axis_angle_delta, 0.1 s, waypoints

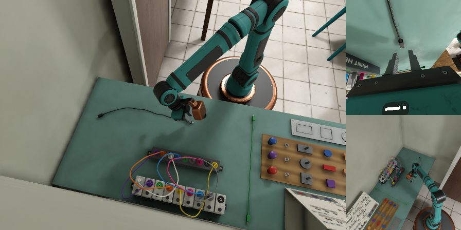R 641 -84 53, -20 49 -85, -93 -38 0, 28. Camera 1043 87 1002, -35 -23 -91, -59 81 2

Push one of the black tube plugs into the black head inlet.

position: 0.2 -0.3 -3.4; rotation: 0.92 0.39 -0.04 19.6
